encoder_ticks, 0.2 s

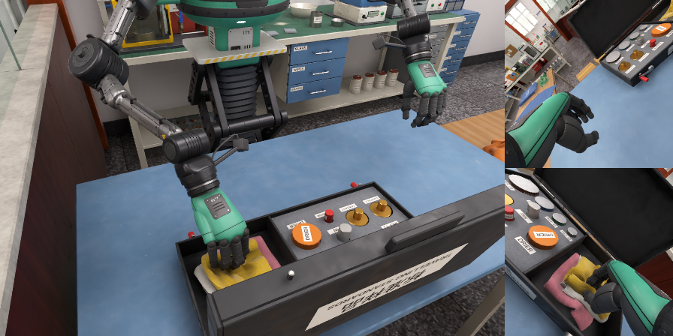R joints 36 41 -44 79 40 -46 17, 584 -250 42, 5 1 -100, 98 20 5, 0, tips 16 45 121, 19 60 126, 4 58 125, -13 54 122, -28 55 109. L joints 20 75 -34 120 48 -52 38, 449 295 144, 1 0 -100, -99 15 -1, 24, tips 15 -27 124, 21 -67 126, 4 -66 125, -13 -67 122, -28 -68 109. Torso joints 342. Base. Camera 953 -377 546, -72 33 -61, 41 91 1
2456,2511,1548,2951,2508,1524,2236,0,16,45,121,19,60,126,4,58,125,-13,54,122,-28,55,109,2270,2906,1661,3409,2594,1462,2475,24,15,-27,124,21,-67,126,4,-66,125,-13,-67,122,-28,-68,109,342,0,0,2048

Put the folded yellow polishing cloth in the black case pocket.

2457,2511,1549,2954,2509,1521,2237,0,19,68,109,20,40,118,5,50,121,-13,52,122,-28,55,109,2270,2906,1661,3409,2594,1462,2475,24,15,-27,124,21,-66,125,4,-67,125,-13,-67,122,-28,-69,109,342,0,0,2048
